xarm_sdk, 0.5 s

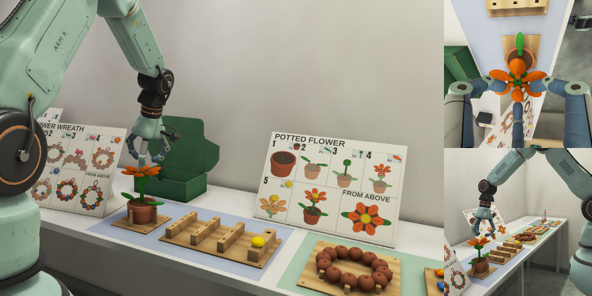R 504 143 188, 8 24 -97, -85 52 6, 41, tips 0 -29 132, 25 14 132, -25 14 133. Base. Camera -310 -501 457, 88 42 -21, 44 -90 3
arm.set_servo_cartesian([504.1, 143.1, 187.9, 176.5, 14.0, -122.2])
arm.set_gripper_position(248)
arm.move_thumb(0.0, -29.0, 132.3)
arm.move_index(24.8, 14.4, 132.3)
arm.move_middle(-24.7, 14.1, 132.5)
base.move(0.0, 0.0, 0.0)

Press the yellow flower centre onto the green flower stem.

arm.set_servo_cartesian([493.7, 5.1, 158.3, 189.0, 11.5, -131.2])
arm.set_gripper_position(249)
arm.move_index(25.0, 14.6, 132.2)
arm.move_middle(-24.8, 14.0, 132.4)
base.move(-0.1, 0.0, 0.0)
